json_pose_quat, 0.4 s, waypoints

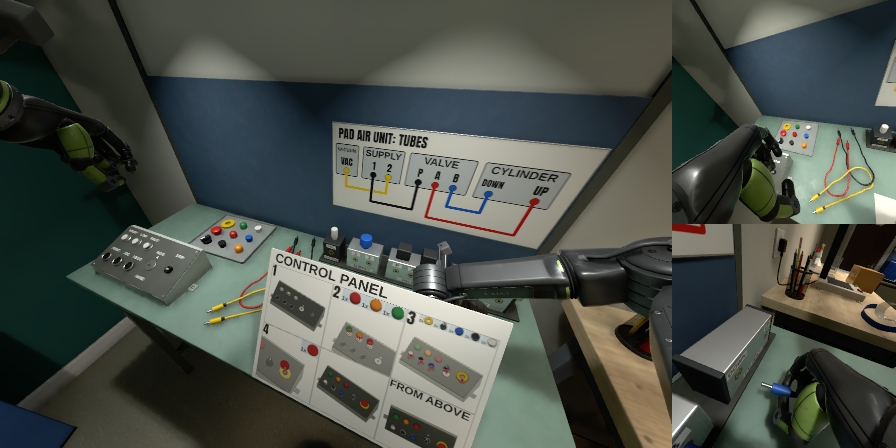R 437 -318 37, 35 -15 -92, -39 -92 1, 2, tips 17 34 106, 19 58 107, 6 45 63, -10 43 56, -22 42 51. L 442 339 414, 10 -28 -95, -94 -34 1, 21, tips 17 -22 106, 17 -72 107, 6 -44 74, -10 -40 66, -21 -39 59. Base. Head 0 37. Camera 109 1 577, 80 0 -60, 1 -100 0
{"right": {"position": [0.437, -0.318, 0.037], "rotation": [0.042, 0.961, -0.196, 0.190], "gripper": 0.002, "thumb": [0.017, 0.034, 0.106], "index": [0.019, 0.058, 0.107], "middle": [0.006, 0.045, 0.063], "ring": [-0.010, 0.043, 0.056], "little": [-0.022, 0.042, 0.051]}, "left": {"position": [0.442, 0.339, 0.414], "rotation": [0.090, 0.811, -0.566, 0.121], "gripper": 0.021, "thumb": [0.017, -0.022, 0.106], "index": [0.017, -0.072, 0.107], "middle": [0.006, -0.044, 0.074], "ring": [-0.010, -0.040, 0.066], "little": [-0.021, -0.039, 0.059]}, "base": [0.000, 0.000, 0.000], "head": [0.006, 0.645]}

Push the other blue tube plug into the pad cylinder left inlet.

{"right": {"position": [0.455, -0.324, 0.037], "gripper": 0.000, "thumb": [0.018, 0.043, 0.101], "index": [0.020, 0.049, 0.102], "middle": [0.006, 0.045, 0.062]}, "left": {"position": [0.442, 0.338, 0.414], "rotation": [0.088, 0.812, -0.564, 0.122], "index": [0.017, -0.072, 0.108], "middle": [0.007, -0.044, 0.075], "little": [-0.021, -0.040, 0.059]}}
